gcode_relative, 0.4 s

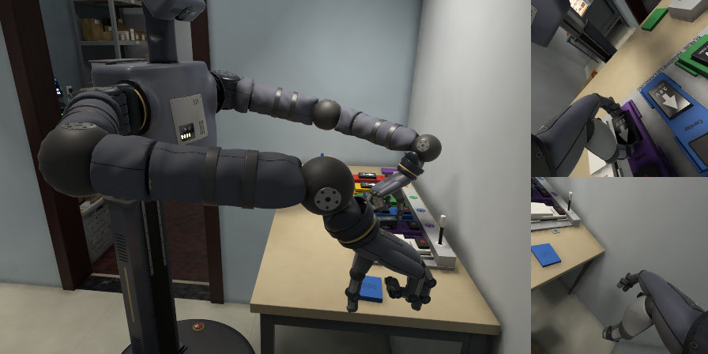R 671 -261 982, 0 -1 -100, 82 57 0, 79, tips 15 0 125, 24 93 126, 6 94 126, -10 40 66, -21 39 60. L 584 244 877, 12 -10 -99, 94 33 8, 58, tips 15 -9 124, 24 -82 125, 6 -82 125, -11 -42 56, -22 -42 51. Base. Camera 730 -745 1346, -44 83 -34, 89 46 -1

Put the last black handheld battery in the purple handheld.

T1 G91 G1 X0.0 Y0.0 Z0.0 A0.0 B0.0 C0.0 S79.6
T2 G91 G1 X-5.2 Y1.5 Z-5.1 A0.6 B0.9 C0.0 S42.9
